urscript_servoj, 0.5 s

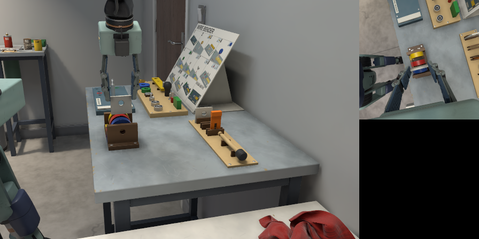R joints 24 13 27 127 16 45 70, 377 86 142, -5 29 -96, 98 20 1, 55. Torso joints 428. Base. Camera 470 -800 392, 7 94 -35, 100 -6 2
servoj([0.4187, 0.2215, 0.4743, 2.2194, 0.2745, 0.7836, 1.2170])
rq_move(153)
set_torso([0.428])
set_base([0.000, 0.000, 0.0000])

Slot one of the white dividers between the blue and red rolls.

servoj([0.4168, 0.2249, 0.4717, 2.2246, 0.2698, 0.7824, 1.2130])
rq_move(168)
